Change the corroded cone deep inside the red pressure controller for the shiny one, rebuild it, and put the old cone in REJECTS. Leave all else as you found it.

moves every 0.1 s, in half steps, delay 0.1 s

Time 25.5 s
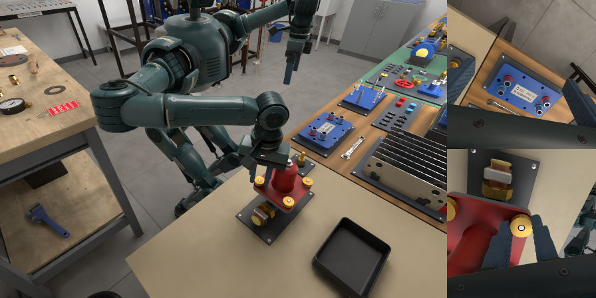C542 R523617345500600500406500534025e448561345 L559587437499600500543501590110e574542511

R500500500500468500500e504494501
R500500500500420500500
R500500500500386500500
R500500500500378500500
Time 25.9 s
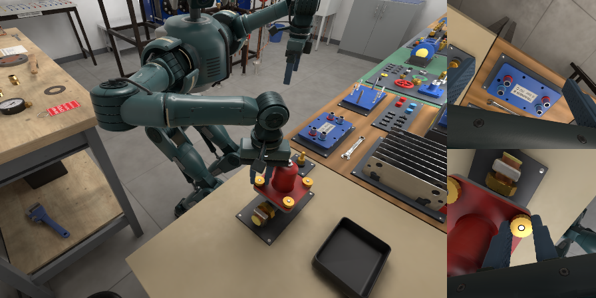C542 R523617345500600500400500498025e448560345 L559587437499600500543501590110e574542511

R500500500498376499500e500500500
R500500500498374499500
R500500500498374499500
R500500500498374499500
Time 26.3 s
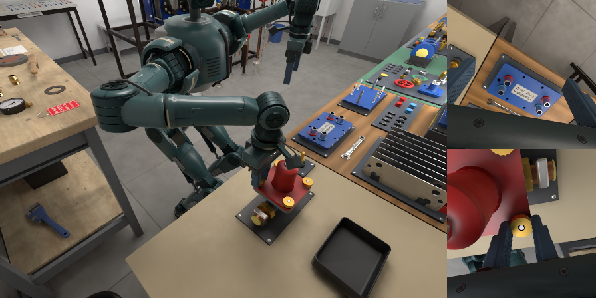C542 R523617345500600500439500421025e448561345 L559587437499600499543501590110e574542511

R500500500498374499500e500498500
R500500500498374499500
R500500500498374499500
R500500500498374499500
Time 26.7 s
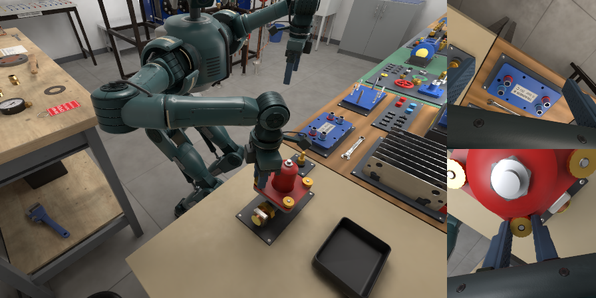C542 R523616345500600500524500403025e448562345 L559587437499600500543501590110e574542511

R500500500498374499500e500502500
R500500500498376499500
R500500500498374499500
R500500500499376497500e496500500
